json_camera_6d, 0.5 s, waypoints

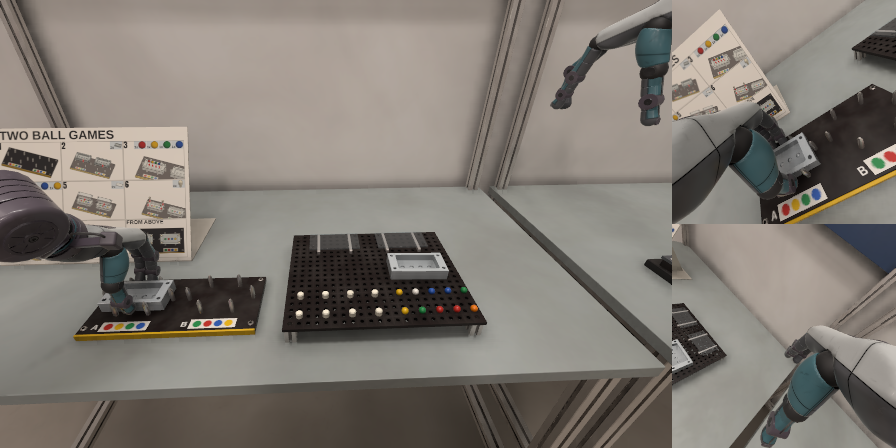R 455 -202 538, 0 86 52, -39 -48 79, 119, tips 21 -14 152, 30 130 154, 6 130 155. L -365 122 579, -1 86 51, 6 51 -86, 52, tips 21 -22 153, 30 -94 154, 6 -95 154. Base. Head -23 31. Camera 1243, 0 -86 -52
{"right": {"position": [0.455, -0.202, 0.538], "rotation": [-0.919, 0.204, -0.337, -0.393, -0.476, 0.787], "gripper": 0.119, "thumb": [0.021, -0.014, 0.152], "index": [0.030, 0.130, 0.154], "middle": [0.006, 0.130, 0.155]}, "left": {"position": [-0.365, 0.122, 0.579], "rotation": [0.998, -0.016, 0.056, 0.056, 0.511, -0.858], "gripper": 0.052, "thumb": [0.021, -0.022, 0.153], "index": [0.030, -0.094, 0.154], "middle": [0.006, -0.095, 0.154]}, "base": [0.000, 0.000, 0.000], "head": [-0.405, 0.544]}

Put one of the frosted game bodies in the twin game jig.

{"right": {"position": [0.455, -0.202, 0.538], "rotation": [-0.919, 0.204, -0.337, -0.393, -0.476, 0.787], "gripper": 0.119, "thumb": [0.021, -0.014, 0.152], "index": [0.030, 0.130, 0.154], "middle": [0.006, 0.130, 0.155]}, "left": {"position": [-0.365, 0.124, 0.580], "rotation": [0.998, -0.016, 0.056, 0.056, 0.511, -0.858], "gripper": 0.051, "thumb": [0.021, -0.021, 0.153], "index": [0.030, -0.094, 0.154], "middle": [0.006, -0.095, 0.154]}, "base": [0.000, 0.000, 0.000], "head": [-0.405, 0.544]}
